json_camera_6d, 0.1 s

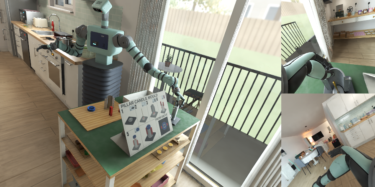R -802 -362 1419, 30 62 -72, -92 -1 -39, 81, tips 13 -10 103, 18 89 104, 3 90 105. L 292 103 1310, -31 95 -8, -95 -31 2, 0, tips 13 -34 105, 20 -46 106, 5 -46 106. Base. Camera 723, 16 -90 -42
{"right": {"position": [-0.802, -0.362, 1.419], "rotation": [0.249, -0.785, -0.567, -0.920, -0.009, -0.392], "gripper": 0.081, "thumb": [0.013, -0.010, 0.103], "index": [0.018, 0.089, 0.104], "middle": [0.003, 0.090, 0.105]}, "left": {"position": [0.292, 0.103, 1.310], "rotation": [0.001, -0.081, -0.997, -0.951, -0.307, 0.024], "gripper": 0.000, "thumb": [0.013, -0.034, 0.105], "index": [0.020, -0.046, 0.106], "middle": [0.005, -0.046, 0.106]}, "base": [0.000, 0.000, 0.000]}

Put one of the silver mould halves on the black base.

{"right": {"position": [-0.803, -0.362, 1.419], "rotation": [0.247, -0.786, -0.566, -0.920, -0.007, -0.392], "gripper": 0.081, "thumb": [0.013, -0.010, 0.103], "index": [0.018, 0.089, 0.104], "middle": [0.003, 0.090, 0.105]}, "left": {"position": [0.286, 0.102, 1.313], "rotation": [-0.017, -0.085, -0.996, -0.947, -0.317, 0.043], "gripper": 0.000, "thumb": [0.013, -0.042, 0.102], "index": [0.019, -0.043, 0.105], "middle": [0.005, -0.041, 0.104]}, "base": [0.000, 0.000, 0.000]}
